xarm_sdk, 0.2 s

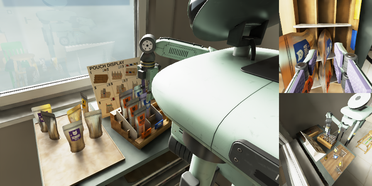R 572 -72 183, 0 0 -100, -98 -20 0, 31. Base. Camera -16 352 585, 74 -48 -48, -54 -84 0
arm.set_servo_cartesian([572.5, -72.4, 182.9, -179.8, -0.2, -78.4])
arm.set_gripper_position(220)
base.move(0.0, 0.0, 0.0)

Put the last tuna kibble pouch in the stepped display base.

arm.set_servo_cartesian([574.3, -68.3, 219.9, -179.8, -0.2, -77.9])
base.move(0.0, -0.1, 0.0)
